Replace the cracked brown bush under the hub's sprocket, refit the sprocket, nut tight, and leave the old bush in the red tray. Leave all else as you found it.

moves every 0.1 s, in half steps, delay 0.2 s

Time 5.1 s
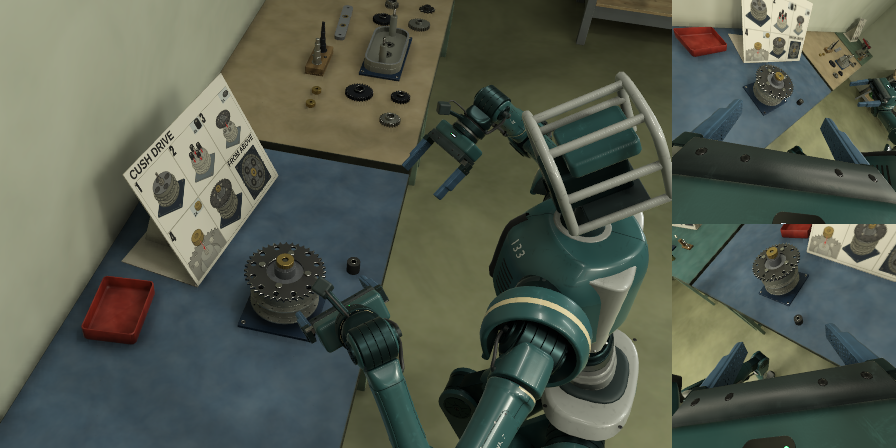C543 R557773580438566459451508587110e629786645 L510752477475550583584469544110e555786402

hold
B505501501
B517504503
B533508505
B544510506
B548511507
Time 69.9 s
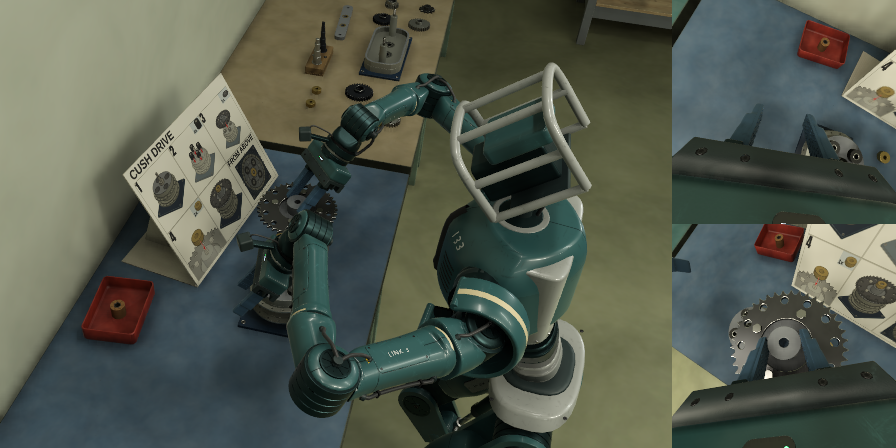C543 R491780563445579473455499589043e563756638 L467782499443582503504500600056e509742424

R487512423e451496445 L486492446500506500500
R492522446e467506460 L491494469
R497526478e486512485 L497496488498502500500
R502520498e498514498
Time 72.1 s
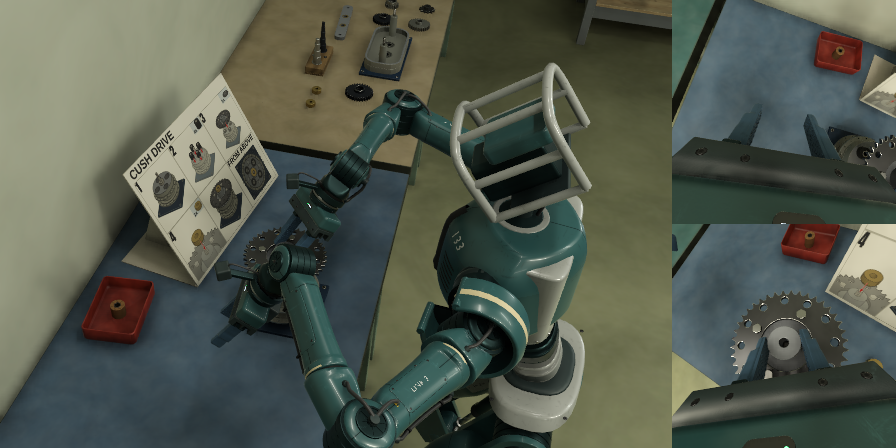C543 R486789539444579473455499589043e547757622 L462779482443582507513500599059e520749409

R500504500
R502504500
R502504500
R502504502
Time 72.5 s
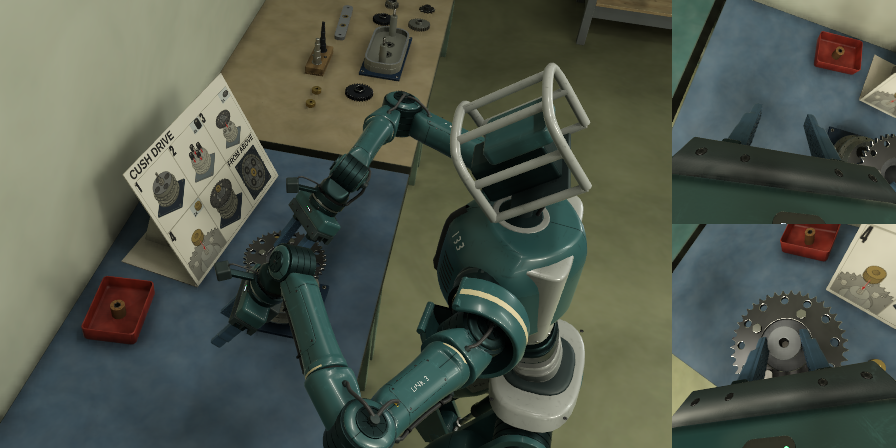C543 R486791539444579473455499589043e547759622 L462779482443582507513500599059e520749409

R502504502
R502504500
R502504500
R502504500
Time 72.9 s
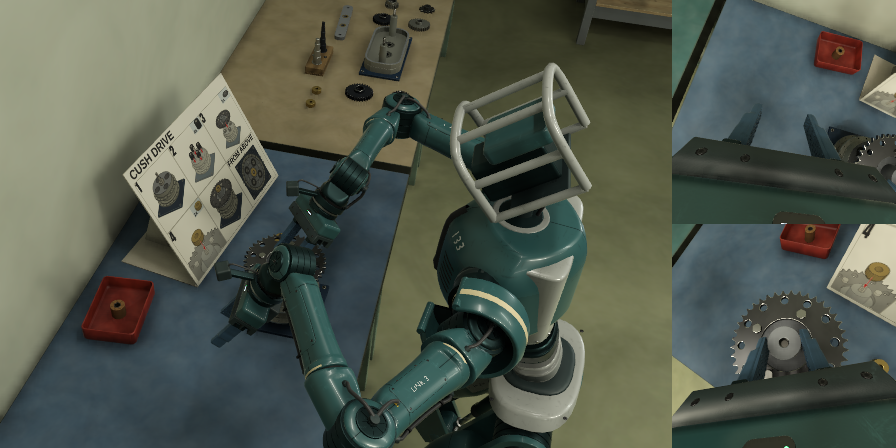C543 R486794539444578473455499589043e547760623 L462779482443582507513500599059e520749409

R502504502
R502504502
R502504500
R502504500
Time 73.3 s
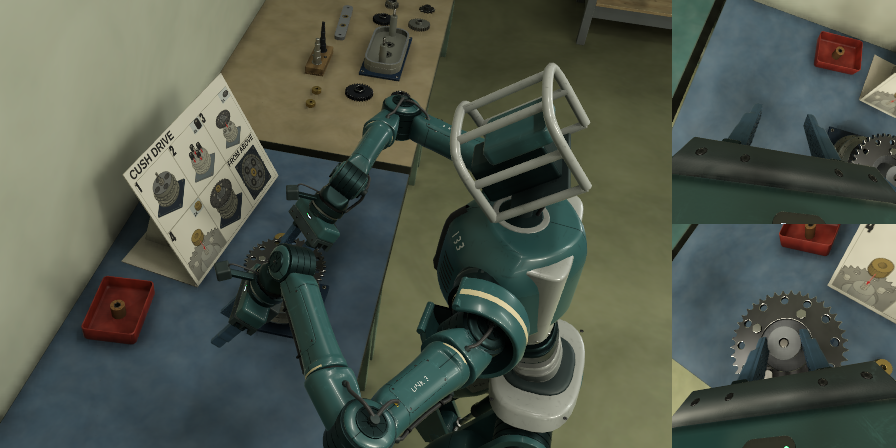C543 R486796539444579473455499589043e547761623 L462779482443582507513500599059e520749409

R502506500
R502506500
R502504502
R502502502
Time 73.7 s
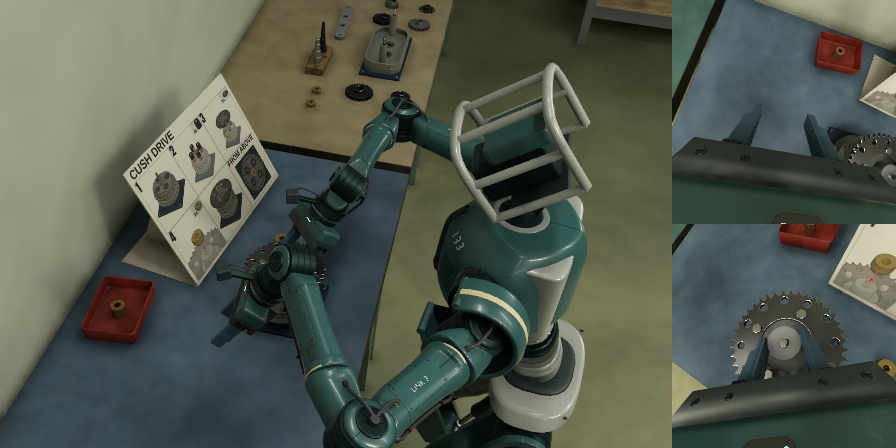C543 R486798539444579473455499589043e547763623 L462779482443582507513500599059e520749409

R502502500
R502502500
R502504500
hold
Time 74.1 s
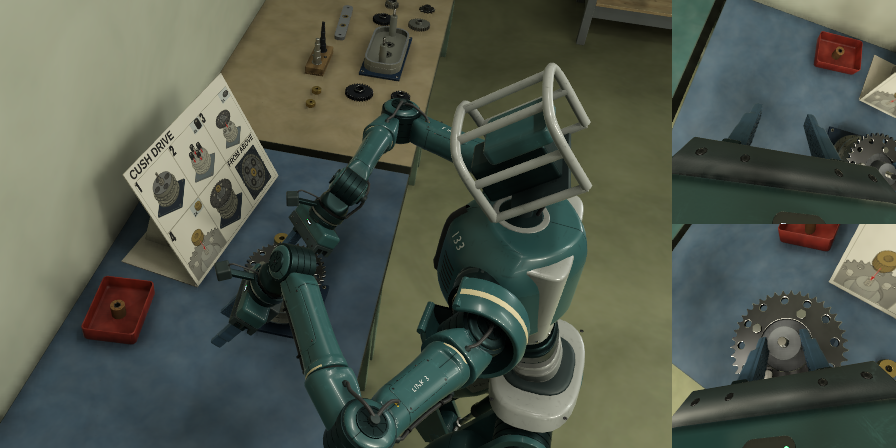C543 R486800539444578473455499589043e547764623 L462779482443582507513500599059e520749409

hold
R502496500500500500500
hold
hold
L500498500
R502494500
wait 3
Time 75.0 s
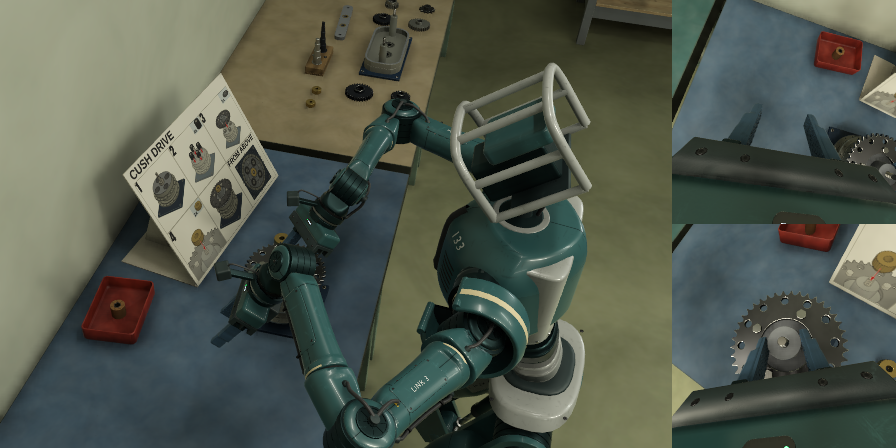C543 R486800539444578472455499589043e547764623 L462779482443582507513500599059e520749409

hold
hold
hold
hold
R500500500500500500515
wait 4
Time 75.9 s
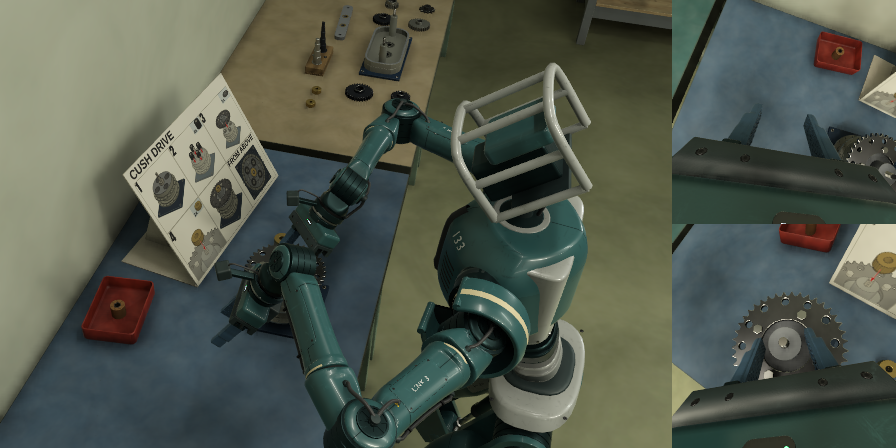C543 R486799539444578472455499589058e547764623 L462779481443582507513500599059e520749409

R502496500
R500484500500500498500
R499462504502498498500
R498442511504494499500
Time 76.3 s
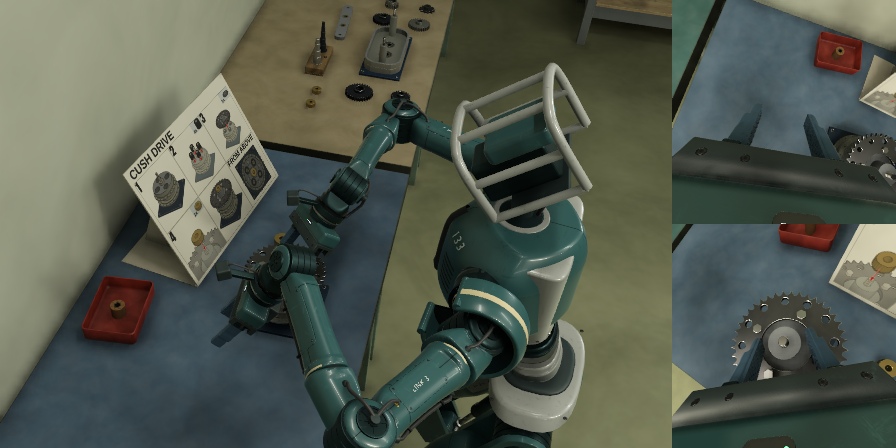C543 R487799539444578472455499589058e547764623 L462779482443582507513500599059e520749409

R498452527508484498500
R498478546513474495500
R496496556515470493500
R494502559515468493500
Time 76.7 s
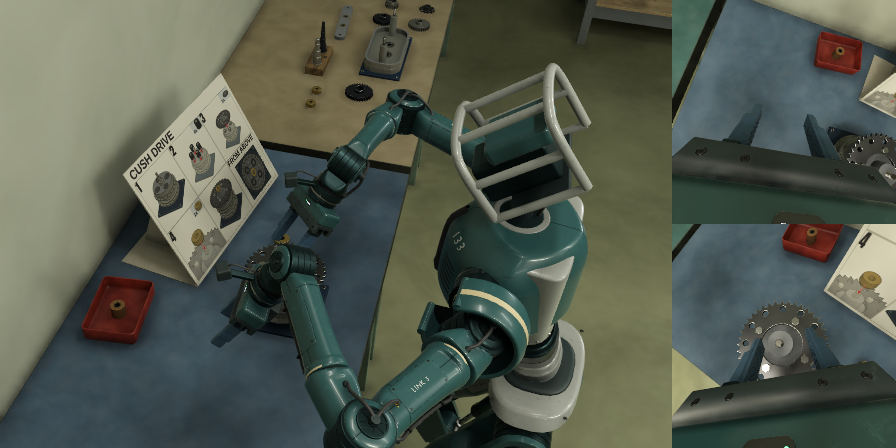C543 R486789543448581471447496585058e548758624 L462779481443582507513500599059e520749409

R494502559515468495500
R496502558517468494500
R496502556517468494500
R494500559515468495500
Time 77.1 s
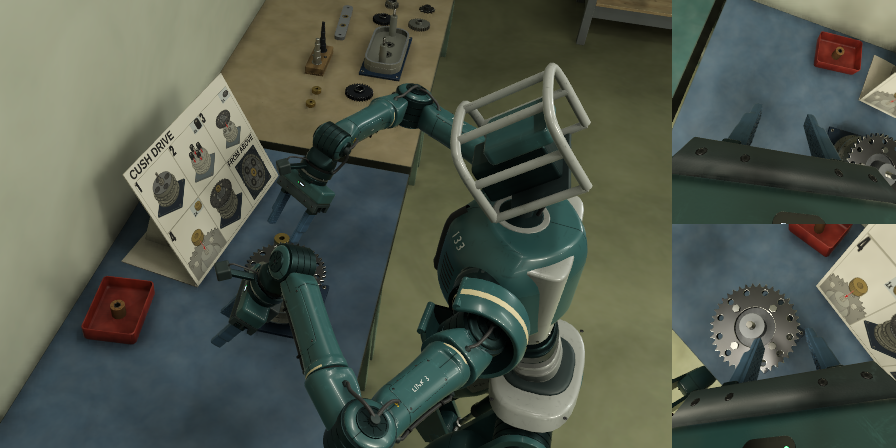C543 R485789556460586470428491569058e553758630 L462779482443582507513500599059e520749409

R494502559515468495500
R497502560517468494500
R496504556517468494500
R495510552517470494500
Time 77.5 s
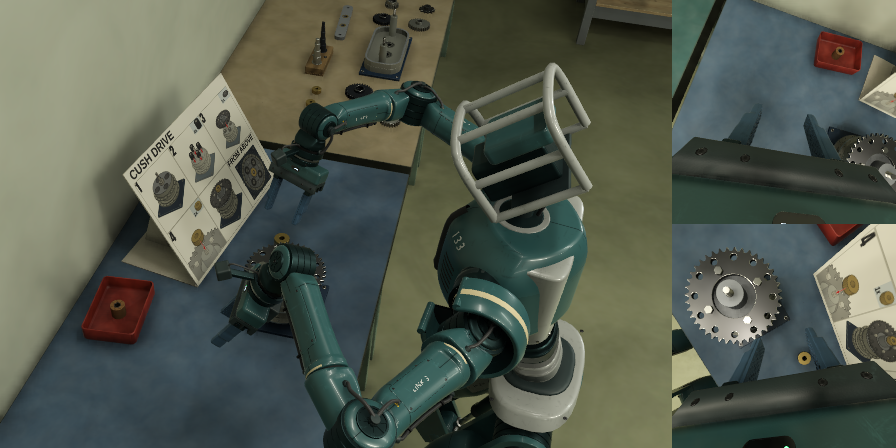C543 R484790569471591471413487548058e556758632 L462779482443582507513500599059e520749409

R496516548517468492500
R497520544515468493500
R498526537515468495500
R499534533517468494497
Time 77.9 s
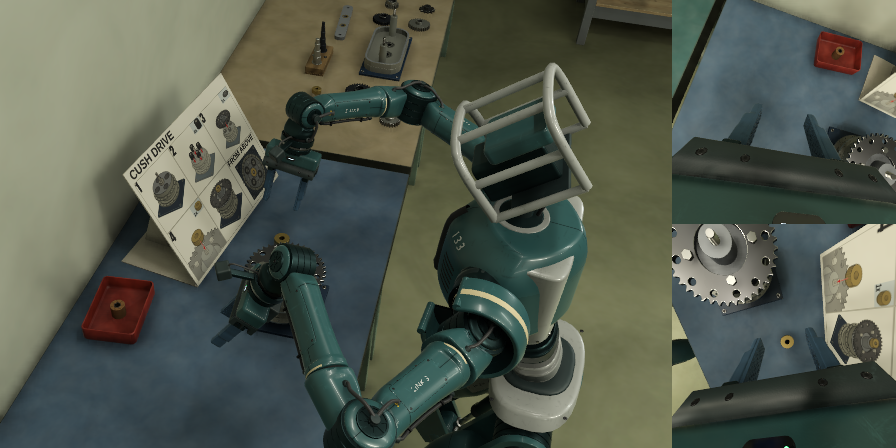C543 R483792580482596477404488524058e556757632 L462779482443582507513500599059e520749409

R500542527517470494500
R500550520515470495500
R501556512515468495500
R502562508517468494497
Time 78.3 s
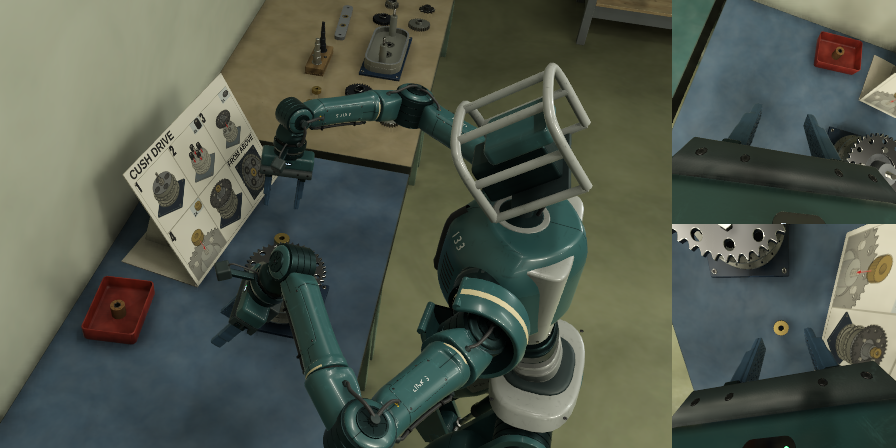C543 R483800587491598485400491499055e554758630 L462779481443582507513500599059e520749409

R503566503517468494500
R501566504515470495500
R501554504511476495500
R500538502509482496500
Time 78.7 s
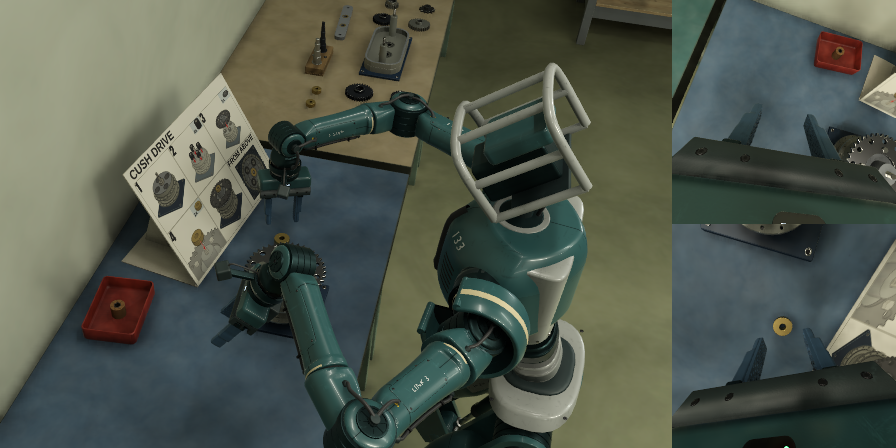C543 R484814589498600496404497473052e551763628 L462779481443582507513500599059e520749409

R500522500506490499500
R500508500502496500500
hold
R500500500
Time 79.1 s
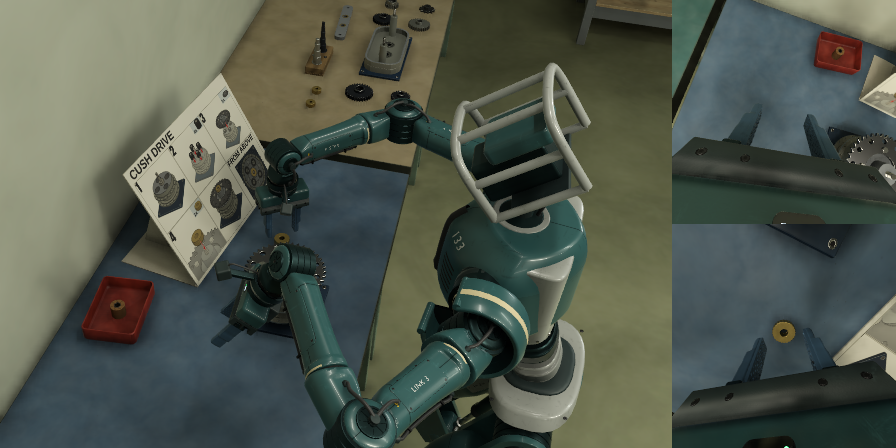C543 R484821589500600501407501462052e549766625 L462779481443582507513500599059e520749409

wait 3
R500500498
hold
hold
R500508502498500500497
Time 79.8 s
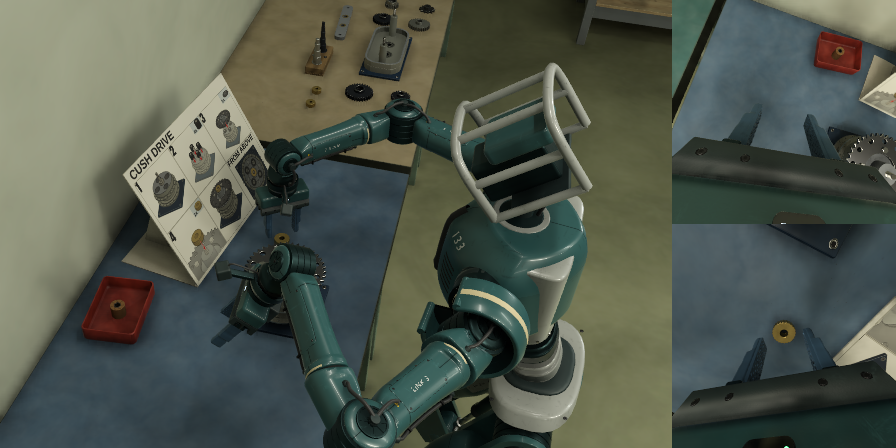C543 R484821589500600502408501462052e549766625 L462779482443582507513500599059e520749409

R500516502498500500496
R500526502498500500500
R500532500
R500530500
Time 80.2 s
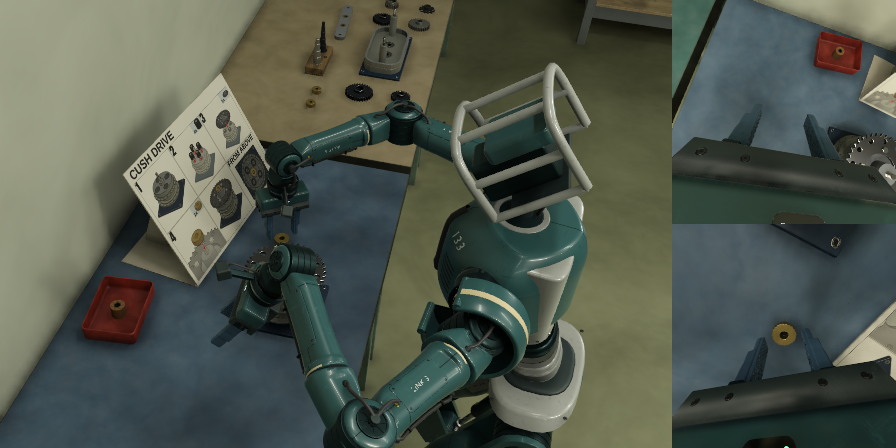C543 R484824589500600501408500462048e549767625 L462779482443582507513500599059e520749409

R500520500
hold
R500502500
R500500500500500500460
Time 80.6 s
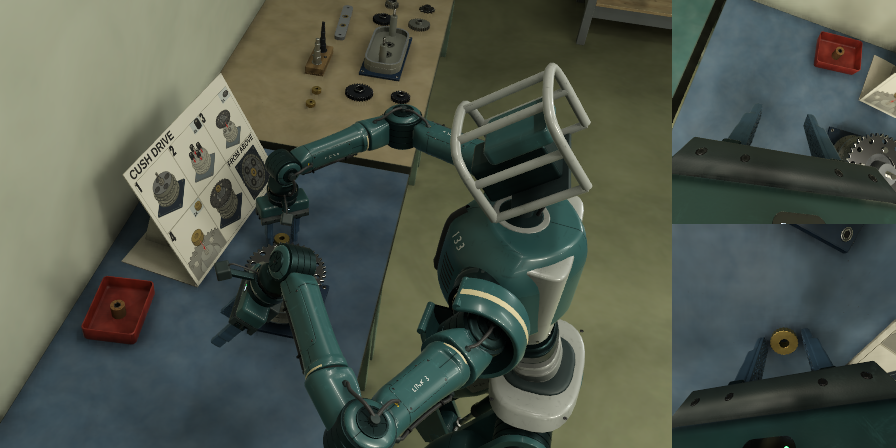C543 R484829589500600500408500462048e550769625 L462779481443582507513500599059e520749409

R500500500500500500460
R500500500500500500460
R500500500500500500465
hold
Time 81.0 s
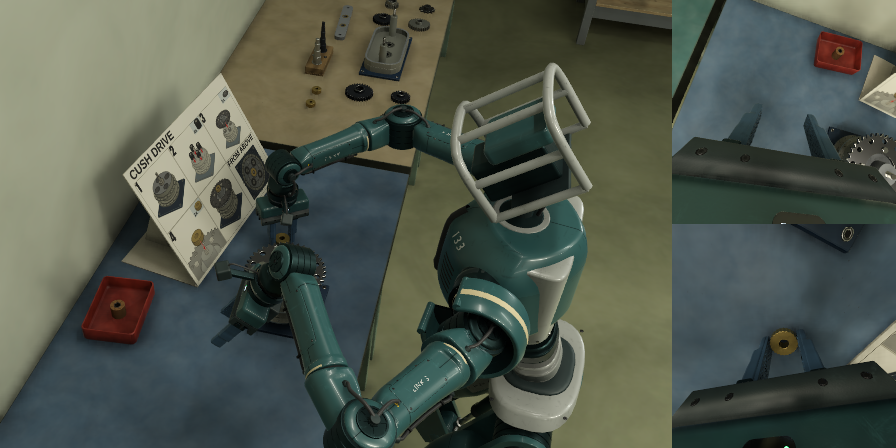C543 R484829589500600500408500462035e550770625 L462779481443582507513500599059e520749409

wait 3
R500488500
R500470500500496500500
R500444500500486502500
R500422500500476500500
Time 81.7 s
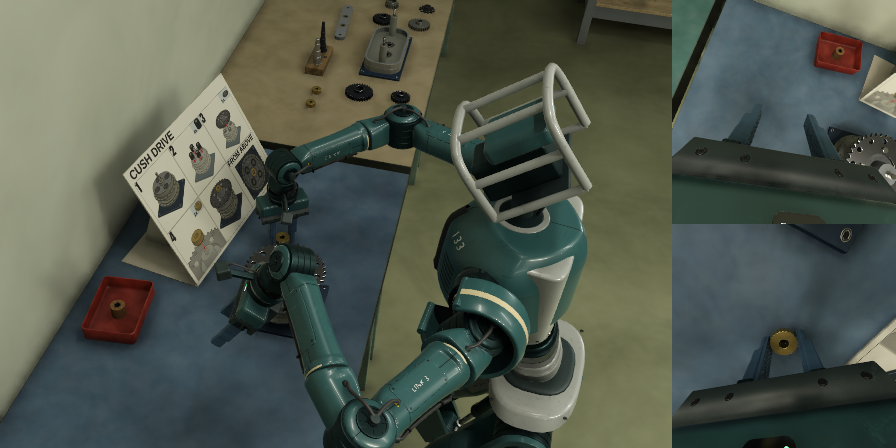C543 R484827589500600500408500462034e550769625 L462779482443582507513500599059e520749409

R500412500500468500500
R502410498500464500500
R503416493500464500500
R501424487500466500500
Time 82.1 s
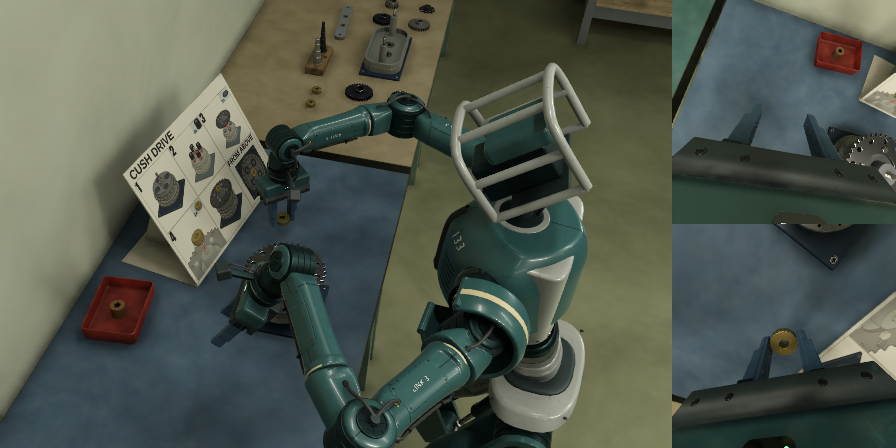C543 R484810589499600500417499444034e550762626 L462779482443582507513500599059e520749409

R501436477500466500500
R502446465500464500500
R504462452500464500500
R504472442500464500500
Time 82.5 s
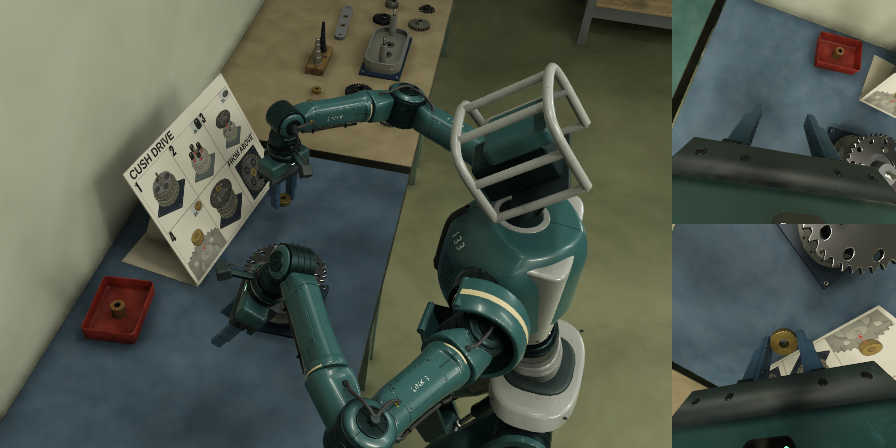C543 R484795585499600500435499424034e548754624 L462779482443582507513500599059e520749409

R505484431500466500500
R506492423500466500500
R507498419500466500500
R506500417500464500500
